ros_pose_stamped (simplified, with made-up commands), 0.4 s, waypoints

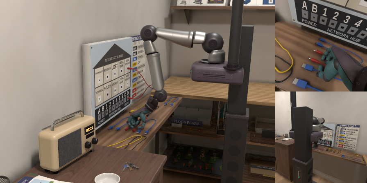R 431 193 2, 0 39 -92, 100 1 0, 10, tips 17 29 106, 18 65 108, 6 43 75, -10 41 66, -21 39 59. Base. Camera -117 1757 624, 32 -92 -24, -94 -33 1
pose: {position: {x: 0.4307, y: 0.1934, z: 0.0021}, orientation: {x: -0.690, y: -0.696, z: -0.140, w: 0.141}}
gripper: {position: 0.0095}
thumb: {thumb_x: 0.0173, thumb_y: 0.0295, thumb_z: 0.1060}
index: {index_x: 0.0176, index_y: 0.0649, index_z: 0.1075}
middle: {middle_x: 0.0064, middle_y: 0.0430, middle_z: 0.0745}
ring: {ring_x: -0.0096, ring_y: 0.0406, ring_z: 0.0660}
little: {little_x: -0.0213, little_y: 0.0394, little_z: 0.0595}
base: {forward: 0.0000, left: 0.0000, turn_left: 0.000}

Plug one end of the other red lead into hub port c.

pose: {position: {x: 0.4308, y: 0.2044, z: -0.0022}, orientation: {x: -0.690, y: -0.696, z: -0.140, w: 0.141}}
thumb: {thumb_x: 0.0173, thumb_y: 0.0291, thumb_z: 0.1061}
index: {index_x: 0.0179, index_y: 0.0652, index_z: 0.1076}
middle: {middle_x: 0.0064, middle_y: 0.0431, middle_z: 0.0747}
ring: {ring_x: -0.0097, ring_y: 0.0409, ring_z: 0.0652}
little: {little_x: -0.0211, little_y: 0.0394, little_z: 0.0596}
